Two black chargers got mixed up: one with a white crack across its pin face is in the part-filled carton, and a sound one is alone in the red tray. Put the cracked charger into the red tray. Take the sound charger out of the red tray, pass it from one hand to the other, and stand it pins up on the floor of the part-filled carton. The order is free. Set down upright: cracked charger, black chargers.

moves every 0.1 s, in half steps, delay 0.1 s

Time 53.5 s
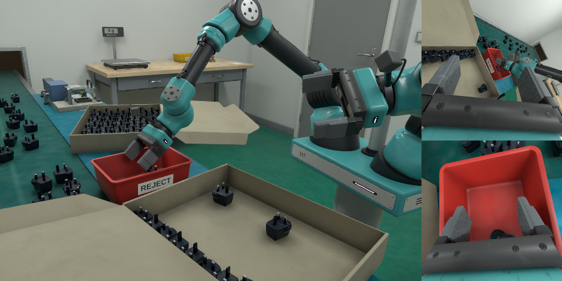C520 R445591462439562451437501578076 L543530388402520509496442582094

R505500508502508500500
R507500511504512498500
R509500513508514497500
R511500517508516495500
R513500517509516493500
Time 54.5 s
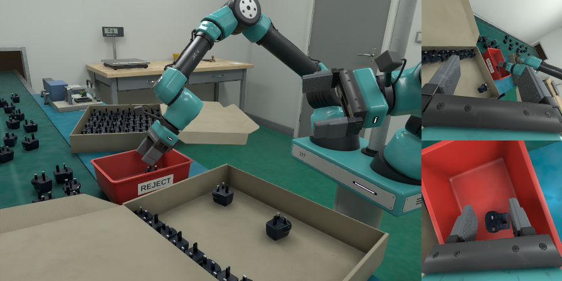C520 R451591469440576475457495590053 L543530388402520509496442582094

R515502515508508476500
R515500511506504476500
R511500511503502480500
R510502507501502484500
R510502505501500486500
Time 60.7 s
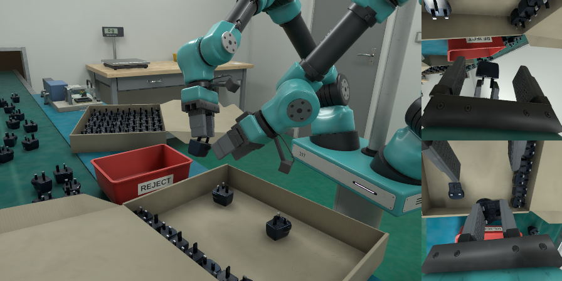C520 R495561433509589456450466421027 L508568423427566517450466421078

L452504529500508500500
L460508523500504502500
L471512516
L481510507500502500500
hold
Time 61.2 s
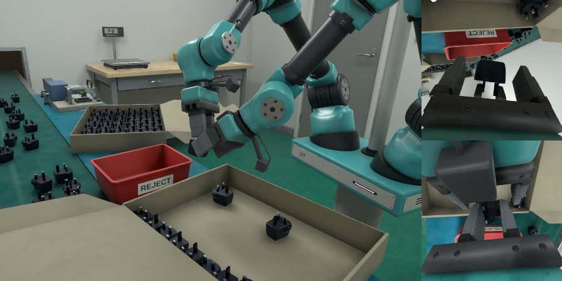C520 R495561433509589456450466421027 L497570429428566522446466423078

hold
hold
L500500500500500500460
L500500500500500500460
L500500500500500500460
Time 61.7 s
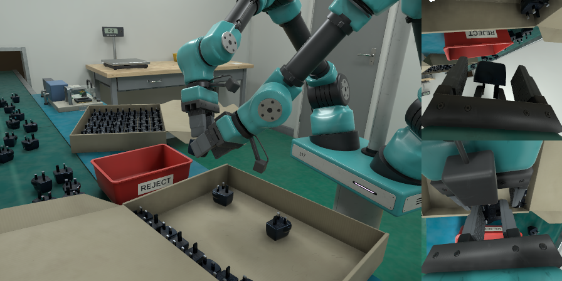C520 R495561433509589456450466421027 L497570430428566522445466424068

L500500500500500500460
L500500500500500500460
L500500500500500500490
L500500500500500500490
L500500500500500500490
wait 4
R500500500500500500523
hold
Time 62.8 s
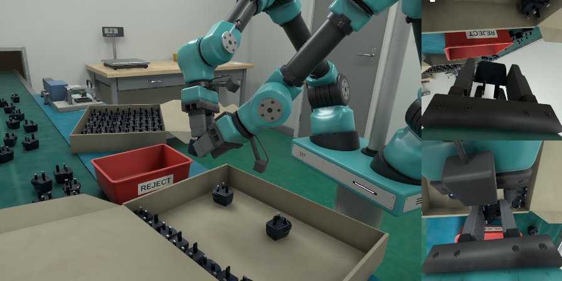C520 R495561433509589456450466421027 L497570430428566522445466424051

hold
hold
hold
hold
R487496509 L507502492502498498500
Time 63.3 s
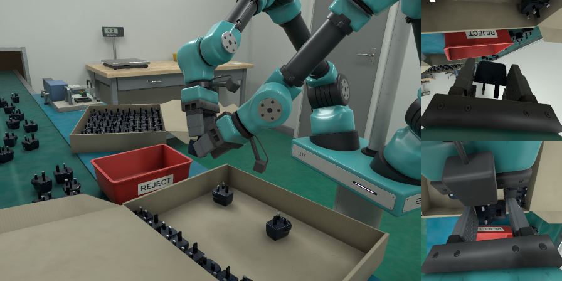C520 R495561433509589456450466421050 L497570430428566522445466424051

R466490528502502504500 L521504479502494496500
R446486550503508508500 L514520471507486492500
R433484574505512508500 L486544471515476487500
R429490593507516509500 L463568479521466479500
R437496604509518509500 L461584489528462476500
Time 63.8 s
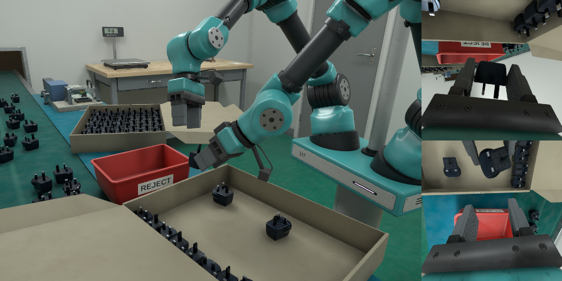C520 R482558447502591458446466423050 L497577423431570518454477414051

R444500608511520509500 L470590498526466476500
R446504615511522509500 L484590499521474479500
R450504617509522509500 L494574502513484487500
R452506615509520509500 L498560498
R454506617509522509500 L500544500500498498500
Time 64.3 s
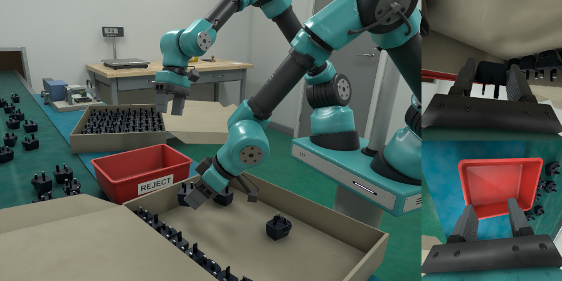C520 R468558477487594468435467432050 L491600423440578516475501403051

R454508615509522511500 L500532498
R454506615507522513500 L502520500
R452506615507522513500
R454506613505520510500 L500500500
R454506613505520512500
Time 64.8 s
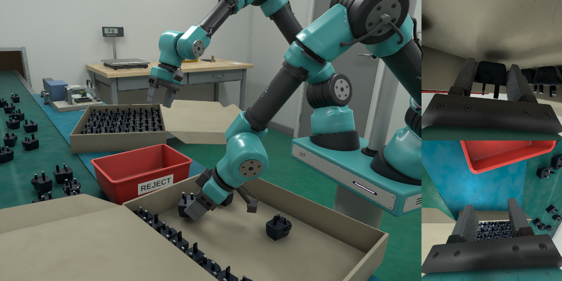C520 R455560509472594479425465444050 L491606423440579516475501403051

R459504601503518512500
R464504588503514510500
R471504570503512508500
R478502557501510508500
R488502535
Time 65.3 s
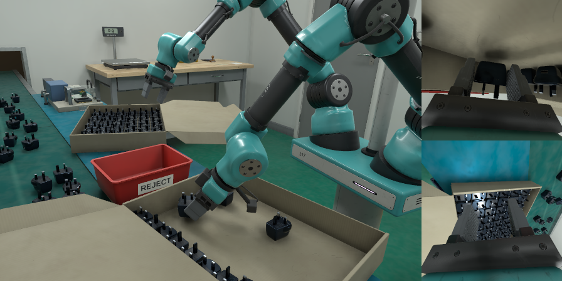C520 R445561534461591486421459454050 L491606423440579516475501403051

R495500516502502502500
hold
hold
hold
L500502500
L500506500
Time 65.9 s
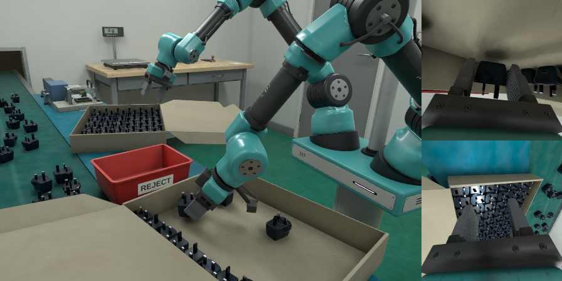C520 R444561537459591487421458455050 L491606423440579516475500403051

L500508500
L500510500
L500510500
L500510500
L500508500
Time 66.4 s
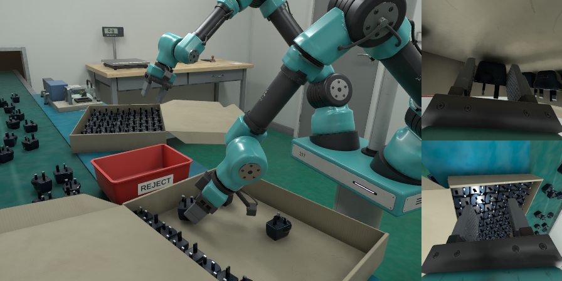C520 R444561537459591487421458455050 L491608423440579516475500403051

L500508500
L500512500
L500500500
hold
hold
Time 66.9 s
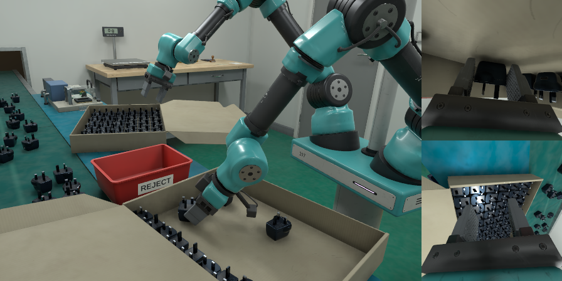C520 R444561537459591487421458455050 L491609423440579516475501403051

hold
hold
hold
L500500500500500500522
L500498500
hold
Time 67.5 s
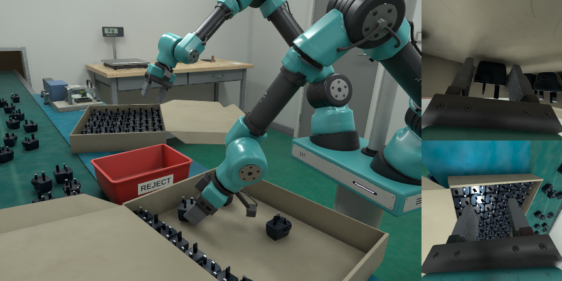C520 R444561537459591487421458455050 L491609423440579516475501403060

hold
hold
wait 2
L500470500
L502444498500502498500
L512442499497510492500
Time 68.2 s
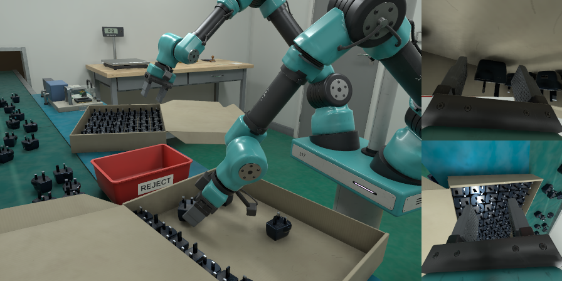C520 R444561537460591487421458455050 L491606423440579516475501403073

L522454500493516485500
L528456496491516485500
L535460492487516481500
L553470488480522471500
L571480483475528462503
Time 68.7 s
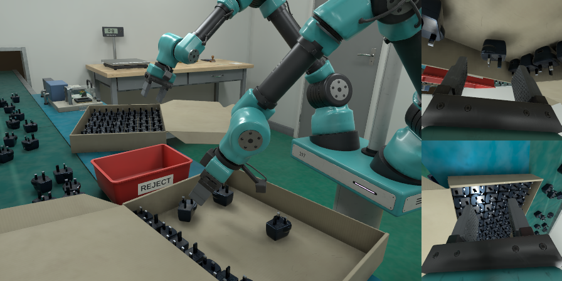C520 R444561537460591487421458455050 L498593422453587517463498407073

L579490481471530458500
L577500481469530458500
L578504479467528456500
L573504481467526458500
L571506481465526457500
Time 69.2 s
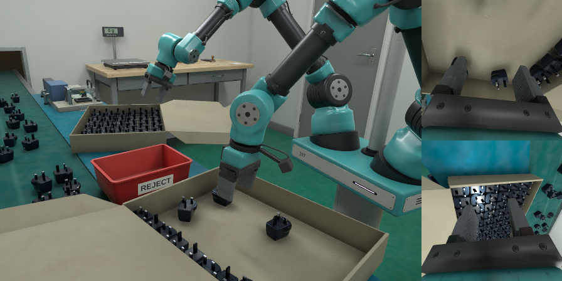C520 R444561537460591487421458455050 L518590416491600498438493422076

L567506481465524459500
L557506482468522464500
L549504485474518468500
L539504489480514475500
L529502492483510481500
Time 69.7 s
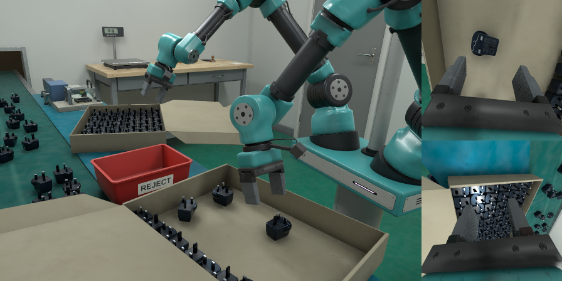C520 R444561537460591487421458455050 L535591411522592467421497439076

L516502497491506489500
hold
L500500500
hold
L500504498
L504522494500498500500
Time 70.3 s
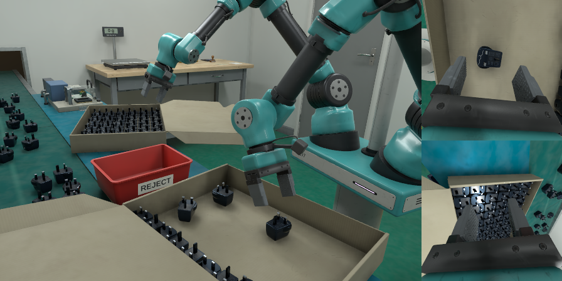C520 R444561537459591487421458455050 L539591410528587458417499444076

L511542491
L511552489500496498500
L511554489
L509548491
L507538492
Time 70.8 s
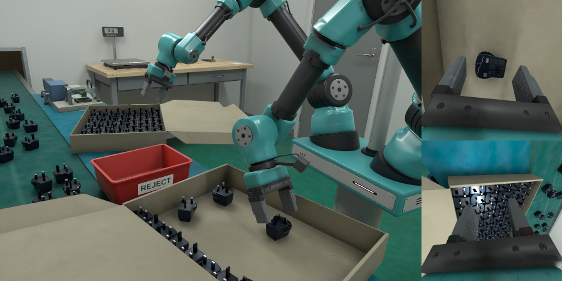C520 R444561537460591487421458455050 L541602408529586459419500442076

L502526496
L502516496
L502508498
hold
L500500500
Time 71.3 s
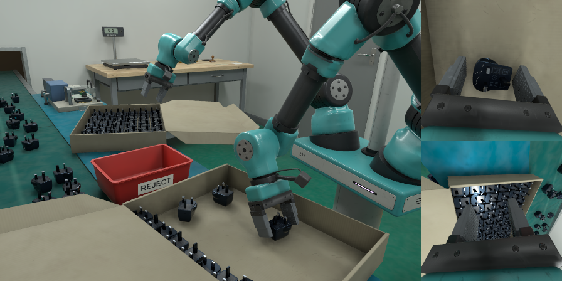C520 R444561537459591487421458455050 L542609406529586459419500442076

L500500500502500500460
L500500500502500500460
L500500500500500500460
L500500500500500500460
L500500500500500500460
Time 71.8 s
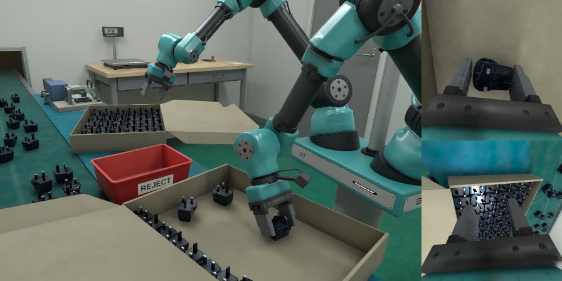C520 R444561537459591487421458455050 L542609406529587460419500442055

L500500500500500500490
L500500500500500500490
L500500500500500500490
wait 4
L498474502
L494444506500504502500
L481420513500510504500
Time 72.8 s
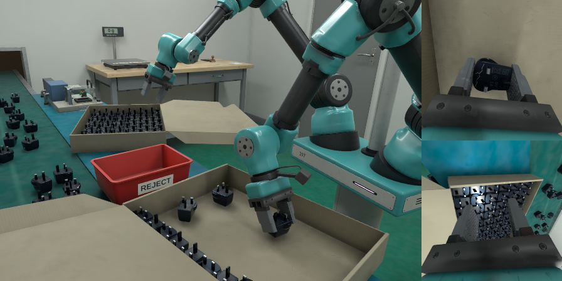C520 R444561537460591487421458455050 L542605407529587460418500442052

L466410524500518504500
L447416538502528504500
L430432549504534504500
L418450558504540504500
L411468566502544502500
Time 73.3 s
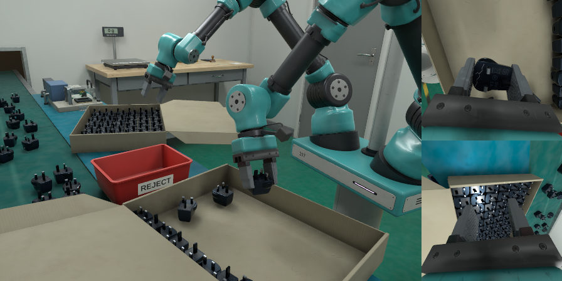C520 R444561537459591487421458455050 L528583417515589456407497463052

L405482570502546502500
L403490569502546502500
L403494567500546502500
L403498567500546502500
L401498569500548502500
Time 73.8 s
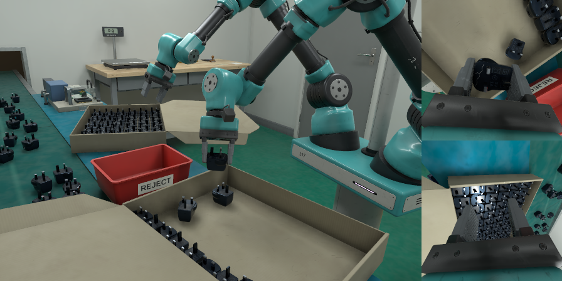C520 R444561537459591487421458455050 L502579435494589455400497506052

L401498567498546504500
L403498567496544506500
L401500567496544506500
L401506565496542506500
L404518561496540506500
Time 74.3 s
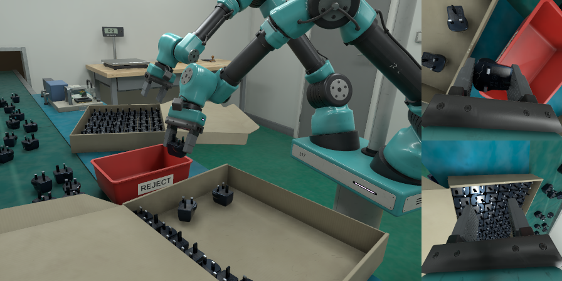C520 R444561537459591487421458455050 L475579454473587459412495547052

L408538556494540504500
L419558543494534502500
L436574526496526500500
L457580507498518496500
L476570494500510496500
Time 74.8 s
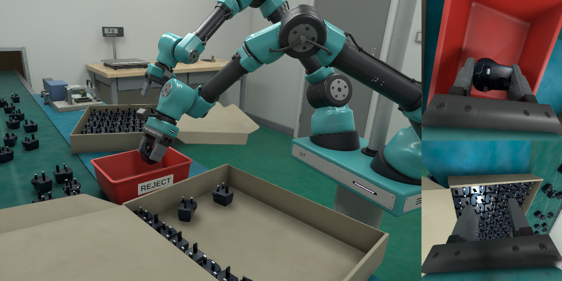C520 R444561537459591487421458455050 L454593466461585465431498572052

L487558489500504496500
L493542491500502496500
L494530494
L498514496
hold
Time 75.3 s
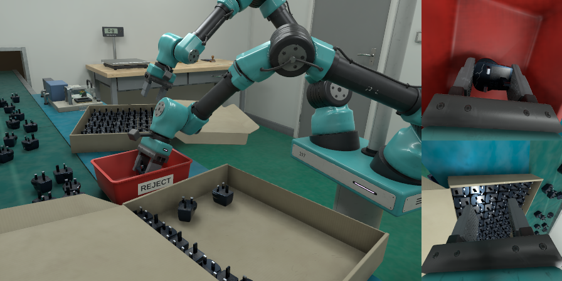C520 R444561537459591487421458455050 L451605465463587467433500574052

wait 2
L500502500
L500506500
L500510500
L500510500
L500510500
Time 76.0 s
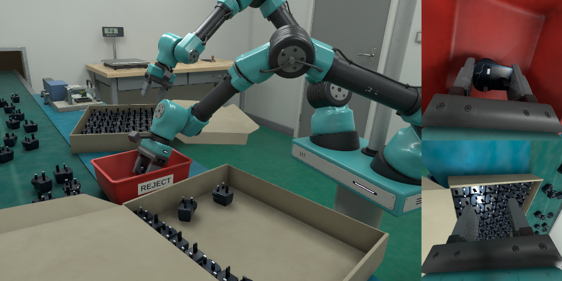C520 R444561537459591487421458455050 L451606464463587467433500574052

L500508500
L500510500
L500510500
L500510500
L500500500
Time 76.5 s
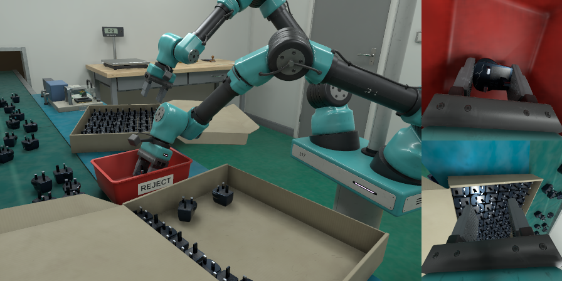C520 R444561537459591487421458455050 L451608464463587467433500574052

hold
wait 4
L500500500500500500522
L500498500
hold
hold
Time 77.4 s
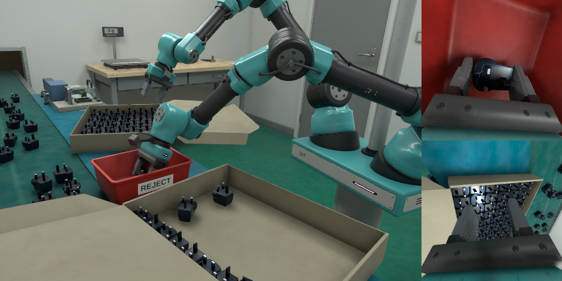C520 R444561537460591487421458455050 L451608464463587467433500574063

hold
hold
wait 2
L506474504
L511444509502502502500
L523418514506506506500
